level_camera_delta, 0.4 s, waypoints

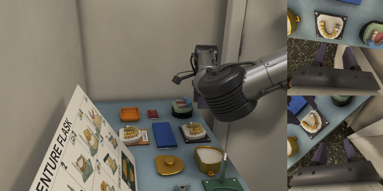R 326 388 826, -52 82 25, 44 0 90, 45. L 206 375 815, -1 100 0, -6 0 100, 45. Base. Camera 501, 0 39 92, 100 1 0

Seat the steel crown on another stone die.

R500500500 L504498500500500500500 B500500500
